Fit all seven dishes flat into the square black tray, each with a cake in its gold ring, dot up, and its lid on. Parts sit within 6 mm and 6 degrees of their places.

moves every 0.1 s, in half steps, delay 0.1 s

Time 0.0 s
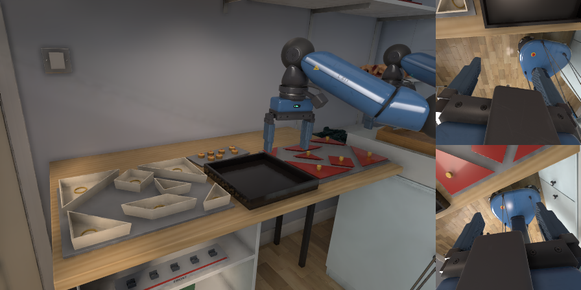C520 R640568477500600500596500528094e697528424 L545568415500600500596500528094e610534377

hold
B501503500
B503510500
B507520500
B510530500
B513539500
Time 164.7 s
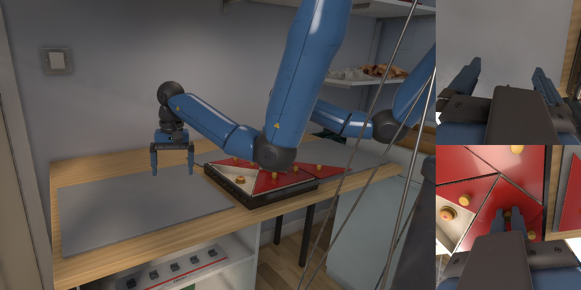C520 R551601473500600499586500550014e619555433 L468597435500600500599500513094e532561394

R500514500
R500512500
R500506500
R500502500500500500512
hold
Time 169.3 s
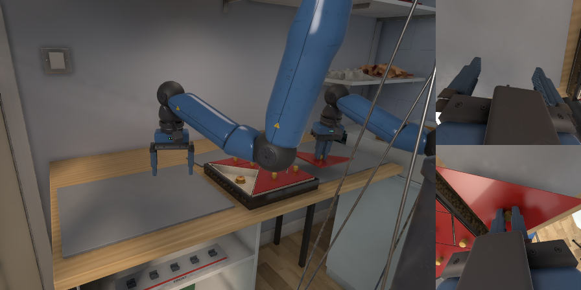C520 R595599482498599516599500513015e649562417 L468597435500600500599500513094e532561394

R476468493500478500500
R454480485500460500500
R436488477500444500500
R425494475500434500500
R419496473500430500500
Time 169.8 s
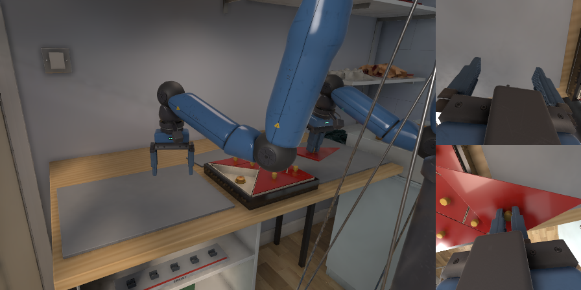C520 R586591479494599515591500542015e644562420 L468597435500600500599500513094e532561394

R417498472499428502500
R417498472499426502500
R420498471500426500500
R420498471500428500500
R420498471500428500500
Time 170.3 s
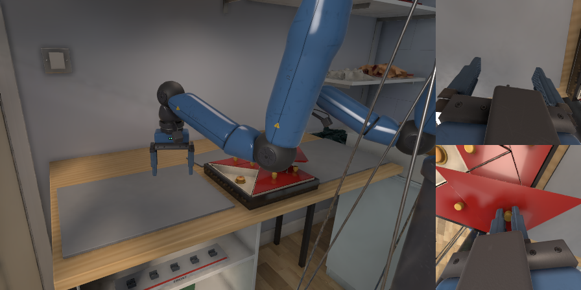C520 R561591471486599506536499593015e634560426 L468597435500600500599500513094e532561394

R420498468499428502500
R421498470499428502500
R420498471502426501500
R420500471502426501500
R423502471499428502500
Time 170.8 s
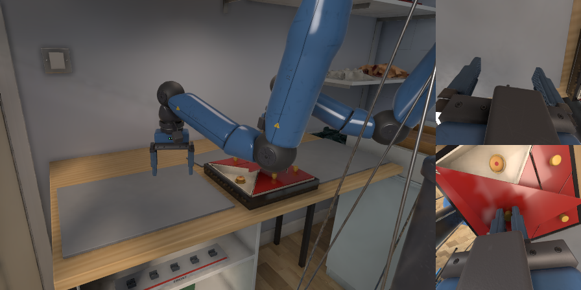C520 R538591462485599496467499595015e618555431 L468597435500600500599500513094e532561394

R427504471499432502500
R434508476501438503500
R454514482502454501500
R471518489500472500500
R488522496500488500500
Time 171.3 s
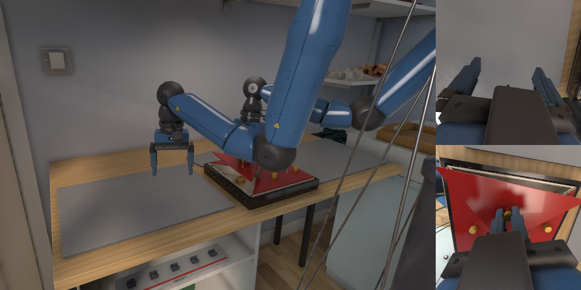C520 R522594456490599488424500565015e602547434 L468597435500600500599500513094e532561394

R498526499
R502522501
R502516501
R500508500
hold
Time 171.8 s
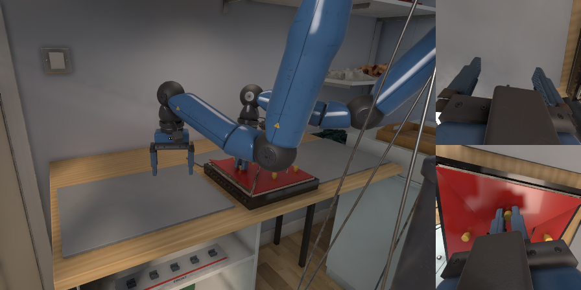C520 R520600456490599488421500561015e601546434 L468597435500600500599500513094e532561394

hold
hold
R501500498499498502500
R501500496
R499504497500500500500
R498508499
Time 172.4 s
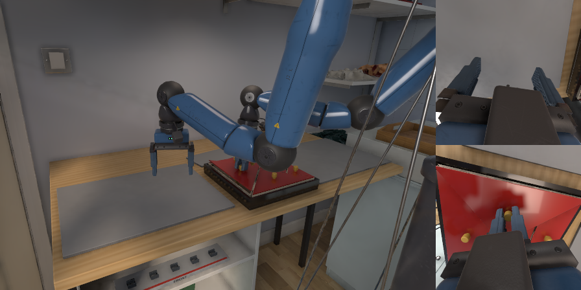C520 R520600455490599487420499560015e601546434 L468597435500600500599500513094e532561394

R500510500
R500510500
hold
R501502498500500500511
hold
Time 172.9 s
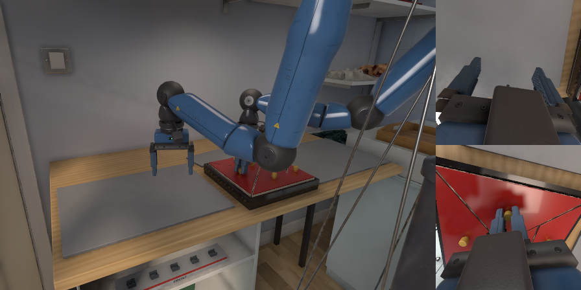C520 R520603455490599488420500561015e601546434 L468597435500600500599500513094e532561394

hold
R500500500
hold
hold
hold
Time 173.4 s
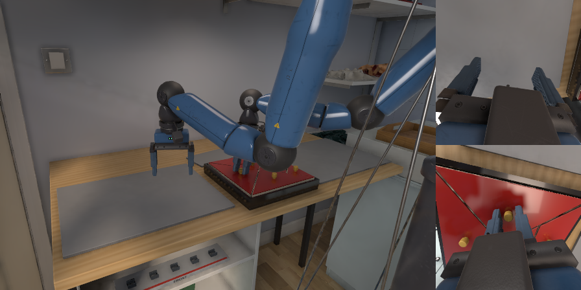C520 R520603455490599488420500561026e601546434 L468597435500600500599500513094e532561394

hold
R502480501
R504460501
R514464505500502500500
R531480512501506498540
R560490522501510496540
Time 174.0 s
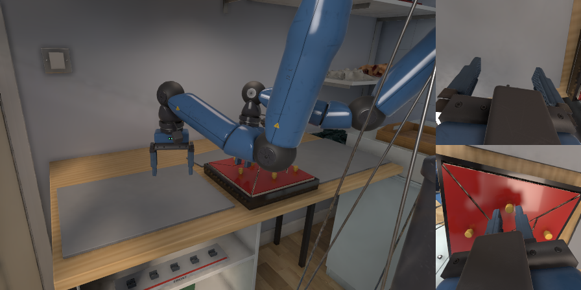C520 R522597456490599488421500562026e602546434 L468597435500600500599500513094e532561394

R586494533501514496540
R605498541501518496540
R616500547502520494540
R621500547503522492540
R621500547502522494540
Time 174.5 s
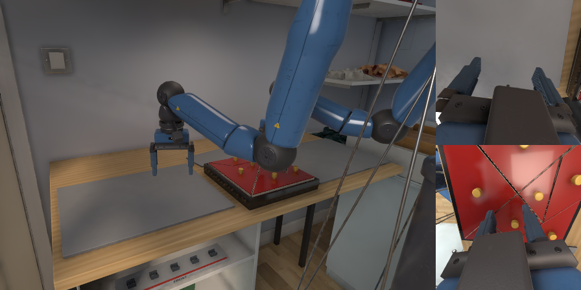C520 R545596465492599490430501572049e618555433 L468597435500600500599500513094e532561394

R621502547502520494531
R621502547505520493500
R621500547505522493500
R622500548502522494500
R622502548503522495500
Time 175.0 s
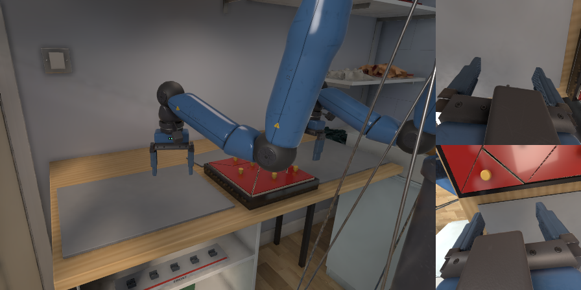C520 R582596479495600494448502586094e636560428 L468597435500600500599500513094e532561394

R621502547505520493500
R621502547505520493500
R618500548503522495500
R610500545503520495500
R597502539503516495500
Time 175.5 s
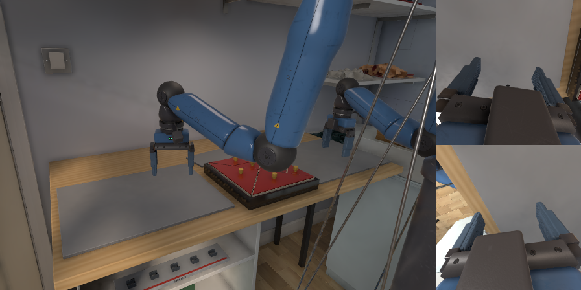C520 R611596491497600498465501594094e646562424 L468597435500600500599500513094e532561394

R571502527503512495500
R543500518502508497500
R520500509
hold
hold
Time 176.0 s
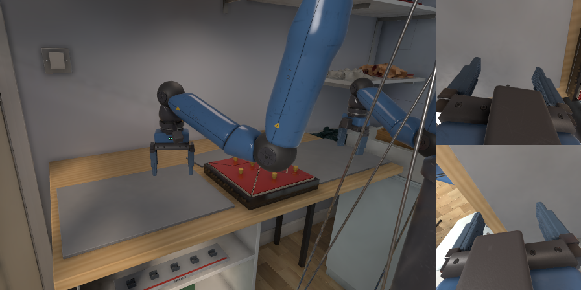C520 R628596497499600500474500597094e647562424 L468597435500600500599500513094e532561394

R500500500
hold
hold
hold
hold
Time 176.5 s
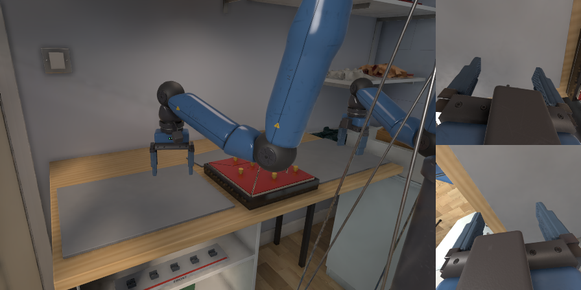C520 R628596498500600500474500597094e647562424 L468597435500600500599500513094e532561394

hold
hold
hold
hold
hold
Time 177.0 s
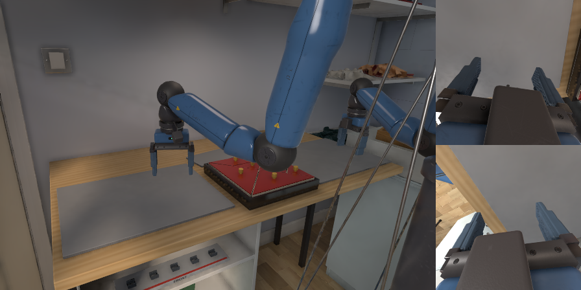C520 R628596498500600500474500597094e647562424 L468597435500600500599500513094e532561394

done
